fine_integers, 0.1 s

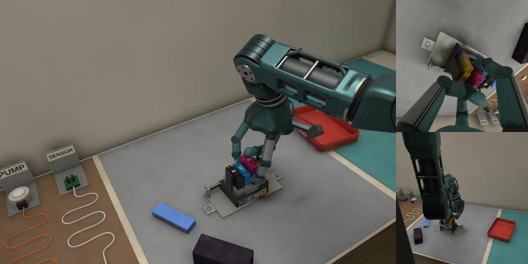R 315 179 68, -10 27 -96, -33 90 29, 47, tips 0 30 106, 29 17 157, -27 16 156. Base. Camera -177 354 541, 80 -10 -59, -17 -98 -7
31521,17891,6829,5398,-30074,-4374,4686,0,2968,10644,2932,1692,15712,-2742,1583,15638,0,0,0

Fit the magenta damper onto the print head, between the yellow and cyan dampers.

31534,17795,6672,5402,-30076,-4374,3237,0,2975,10638,914,483,15039,-769,456,14936,-5,0,-4
